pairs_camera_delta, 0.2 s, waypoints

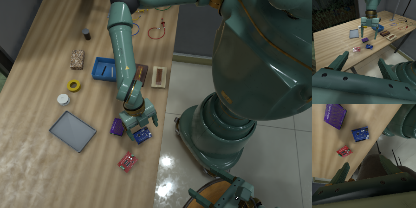R -44 94 875, 17 64 75, 84 -49 23, 90. L 136 220 683, -67 -29 69, 72 -49 49, 88. Camera 984, 1 -41 -91

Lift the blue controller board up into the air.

R: position x=-1 y=+8 z=+17 | L: position x=-1 y=+7 z=+17 rotation rx=+0.0 ry=-0.1 rz=+0.1
